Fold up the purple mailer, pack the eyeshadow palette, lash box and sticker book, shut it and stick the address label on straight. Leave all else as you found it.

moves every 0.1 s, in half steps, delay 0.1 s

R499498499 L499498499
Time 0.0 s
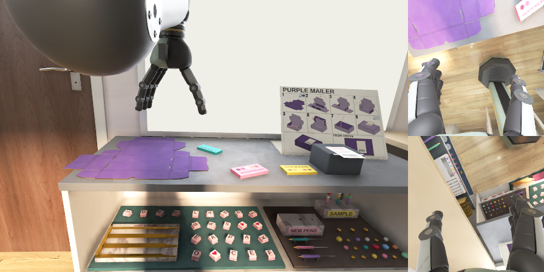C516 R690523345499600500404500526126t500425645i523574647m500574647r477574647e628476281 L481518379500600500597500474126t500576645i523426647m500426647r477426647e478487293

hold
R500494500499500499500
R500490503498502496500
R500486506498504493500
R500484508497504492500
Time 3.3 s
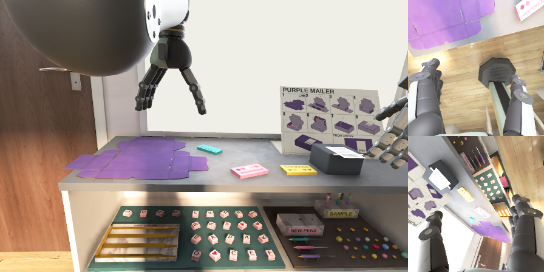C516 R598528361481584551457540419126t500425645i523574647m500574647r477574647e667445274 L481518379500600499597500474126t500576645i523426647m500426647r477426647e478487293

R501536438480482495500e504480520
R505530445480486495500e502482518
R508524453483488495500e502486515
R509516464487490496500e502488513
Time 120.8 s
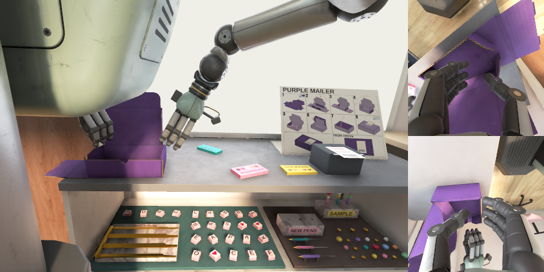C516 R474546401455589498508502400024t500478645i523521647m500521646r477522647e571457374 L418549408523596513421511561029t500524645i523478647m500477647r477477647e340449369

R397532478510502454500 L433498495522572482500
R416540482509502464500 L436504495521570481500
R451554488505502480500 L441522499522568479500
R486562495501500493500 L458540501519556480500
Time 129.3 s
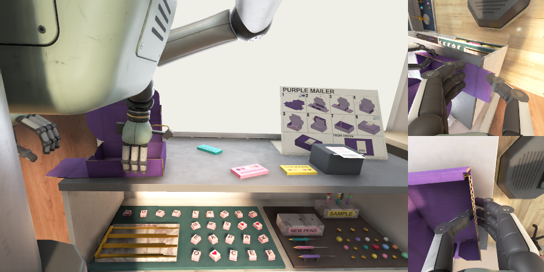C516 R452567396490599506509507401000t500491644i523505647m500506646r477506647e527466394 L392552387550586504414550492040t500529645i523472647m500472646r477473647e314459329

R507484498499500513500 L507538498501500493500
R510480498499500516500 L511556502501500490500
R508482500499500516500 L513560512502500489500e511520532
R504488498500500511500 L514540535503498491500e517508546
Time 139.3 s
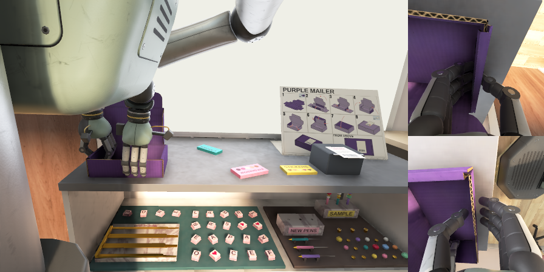C516 R452567396490599506509507401026t500473647i523517649m500517649r477517650e527466394 L416569416499599514400500491004t500511642i523489645m500489644r477488645e360457383

Rt500476499i500516502m500516502r500516502
Rt500479499i500516502m500516502r500516502
Rt500484499i500516501m500516501r500516501
Rt500488499i500516500m500516500r500516500 Lt500482491i500511496m500510495r500512495
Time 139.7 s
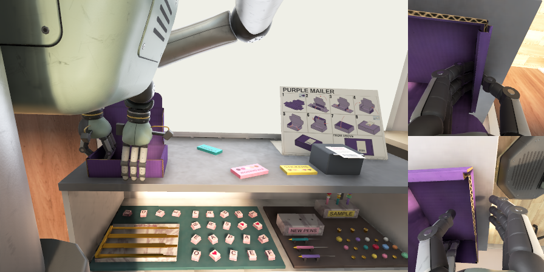C516 R452567396490599506509507401071t500448647i523536652m500536652r477536652e527466394 L416569416499599514400500491004t500511643i523490645m500489645r477489645e360457383

Rt500490499i500516499m500516499r500516499
Rt500491499i500516498m500516498r500516498
Rt500492499i500516497m500516497r500516497
R501494499t500493499i500516496m500516496r500516496
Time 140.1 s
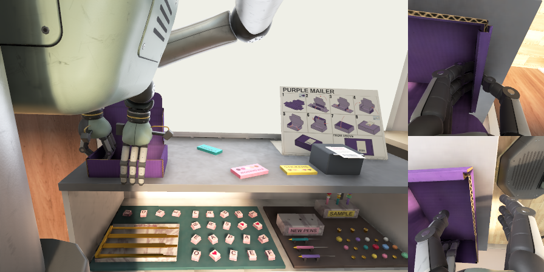C516 R452567396490599506509507401101t500436646i523555651m500556651r477555651e527466394 L416569416499599514400500491004t500511643i523490645m500489645r477489645e360457383

R500472497t500493499i500516496m500516496r500516496
R500448494501500501500t500493499i500516495m500516495r500516495
R497432489500502511500t500493498i500513495m500514494r500515494
R491430483499504524500t500493497i500511495m500513494r500514493e559474489
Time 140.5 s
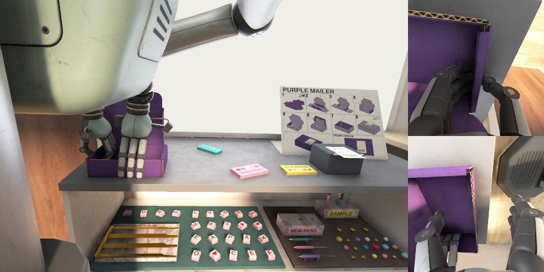C516 R452560395488599507509508401126t500428645i523575646m500575646r477575646e528463394 L416569416499599514400500491004t500511643i523490645m500489645r477489645e360457383

R484454477500508544500t500493497i500508496e602510475
R475482468501510561500t500492497i500506497e633560454
R472498466500512571500t500492497i500504498m500502499e641590432
R471500467501512572500t500491496i500503499r500501500
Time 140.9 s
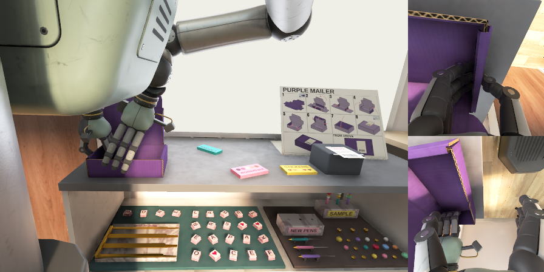C516 R446552390455589508499509400126t500420642i523584641m500585641r477586641e547466388 L416569416499599514400500491004t500511643i523490645m500489645r477489645e360457383

R469504466501512572500
R468506467501514575500
R461508469501514575500
R455508472502514571500e507604428
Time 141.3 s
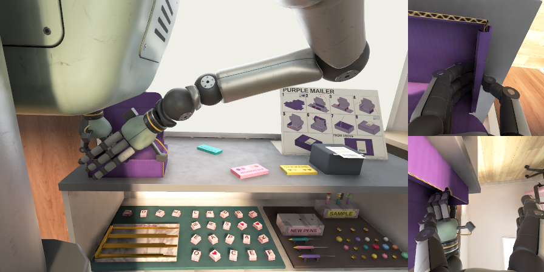C516 R439551384417554515485505401126t500413639i523587640m500586641r477587641e570487369 L417569416499599514400500491004t500511643i523490645m500489645r477489645e360457382

R444512475503512555500
R433516478503508538500
R427514484
R427512490502502507500
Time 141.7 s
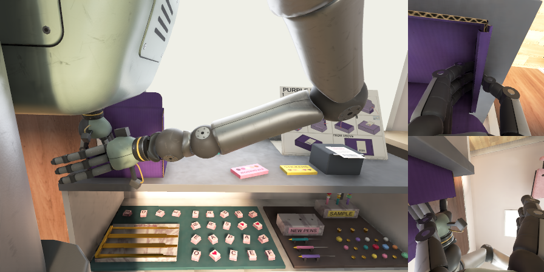C516 R425553379405523522478500402126t500413639i523587640m500586641r477587641e566507359 L417569416499599514400500491004t500511643i523490645m500489645r477489645e360458383

R435510494
R445512492
R466512496e465514511
R487514496 Lt500483492m500511495r500512495
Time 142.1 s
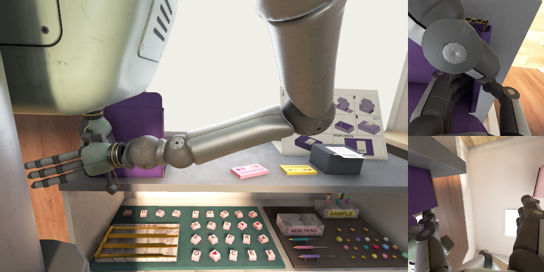C516 R412556378405521522477501403126t500413639i523587640m500586641r477587641e553516361 L417569416499599514400500491004t500511643i523490645m500489645r477489645e360457383

R500514497
R503516497
R501514499
R501514499
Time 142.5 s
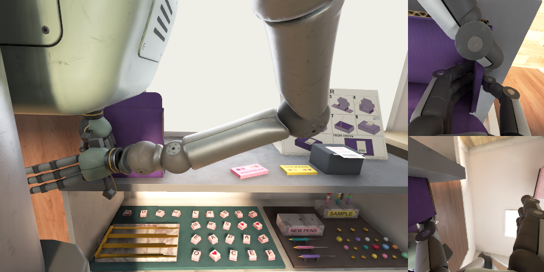C516 R412559378405521522477501403126t500413639i523587640m500586641r477587641e552517361 L417569416498599514400500491004t500511643i523490645m500489645r477489645e360457383

R501516499
R501516499t500500499
R503518500
R503518500493500499500
